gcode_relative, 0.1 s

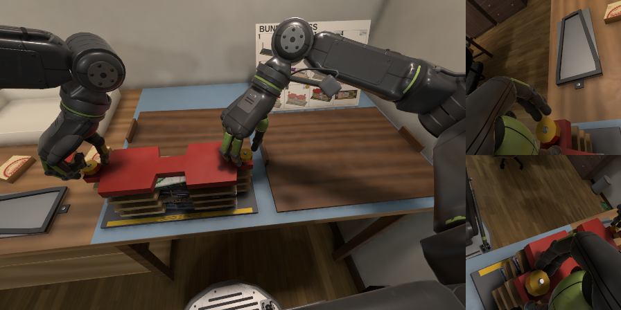R 382 -93 161, 1 1 -100, -49 87 0, 40, tips 15 19 125, 24 74 126, 6 74 125, -10 40 66, -21 39 60. L 403 234 163, 1 0 -100, 35 -94 1, 40, tips 15 -19 124, 23 -74 125, 6 -74 125, -10 -40 67, -22 -39 60. Base. Head -10 49. Camera 99 -14 493, 64 -12 -76, -18 -98 0

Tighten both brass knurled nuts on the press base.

T1 G91 G1 X-1.4 Y0.8 Z0.0 A0.0 B0.0 C0.0 S29.5
T1 M100 (index) 0.0 -1.4 0.0
T1 M100 (middle) 0.0 -1.2 0.0
T2 G91 G1 X-0.1 Y0.7 Z-0.5 A0.0 B0.0 C0.0 S30.4
T2 M100 (index) 0.0 1.0 0.0
